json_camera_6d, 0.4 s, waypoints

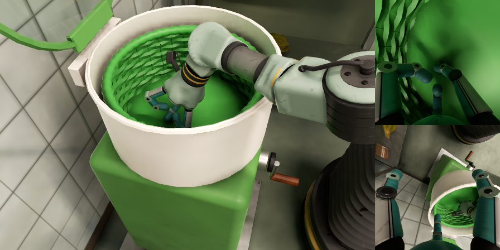R 178 -365 656, 5 63 78, -31 75 -59, 142, tips 0 -82 147, 71 41 147, -71 41 147. L -49 -21 730, -41 53 74, 51 -54 67, 9, tips 0 0 147, 16 -9 108, -17 -10 108. Camera 1245, -5 -63 -78
{"right": {"position": [0.178, -0.365, 0.656], "rotation": [0.948, 0.216, -0.233, -0.314, 0.746, -0.587], "gripper": 0.142, "thumb": [0.000, -0.082, 0.147], "index": [0.071, 0.041, 0.147], "middle": [-0.071, 0.041, 0.147]}, "left": {"position": [-0.049, -0.021, 0.730], "rotation": [-0.757, -0.651, 0.054, 0.511, -0.539, 0.669], "gripper": 0.009, "thumb": [0.000, 0.000, 0.147], "index": [0.016, -0.009, 0.108], "middle": [-0.017, -0.010, 0.108]}}

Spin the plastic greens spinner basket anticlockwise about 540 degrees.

{"right": {"position": [0.178, -0.365, 0.656], "rotation": [0.948, 0.217, -0.233, -0.315, 0.746, -0.587], "gripper": 0.142, "thumb": [0.000, -0.082, 0.147], "index": [0.071, 0.041, 0.147], "middle": [-0.071, 0.041, 0.147]}, "left": {"position": [0.005, 0.003, 0.713], "rotation": [-0.823, -0.511, 0.246, 0.533, -0.546, 0.647], "gripper": 0.012, "thumb": [0.000, 0.004, 0.150], "index": [0.016, -0.009, 0.109], "middle": [-0.017, -0.010, 0.108]}}
